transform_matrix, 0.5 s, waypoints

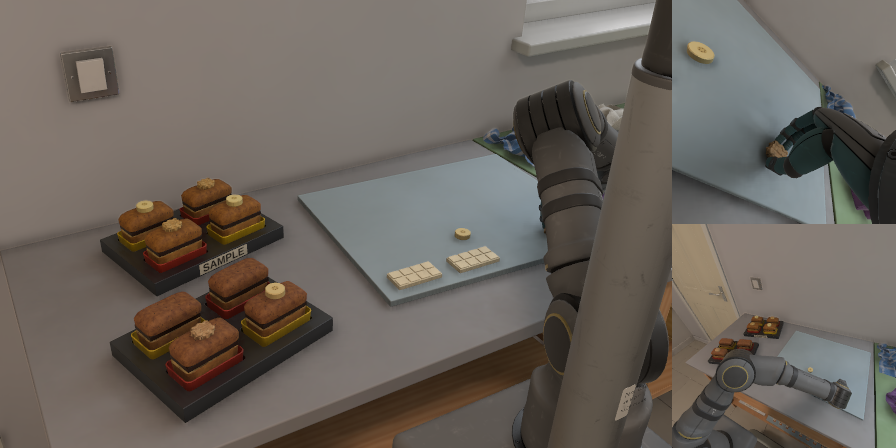R 472 -348 29, 0 0 -100, 97 -25 0, 21, tips 13 22 105, 18 56 105, 3 56 106. Base. Camera -325 532 693, 76 -41 -51, -47 -88 1
matrix: 0.246 0.969 0.000 0.472 0.969 -0.246 0.003 -0.348 0.003 -0.001 -1.000 0.029; gripper: 0.021; thumb: 0.013 0.022 0.105; index: 0.018 0.056 0.105; middle: 0.003 0.056 0.106
base: 0.000 0.000 0.000

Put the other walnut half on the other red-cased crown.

matrix: 0.187 0.982 0.001 0.478 0.982 -0.187 0.002 -0.299 0.002 0.001 -1.000 0.105; gripper: 0.006; thumb: 0.013 0.027 0.104; index: 0.018 0.054 0.104; middle: 0.004 0.053 0.105
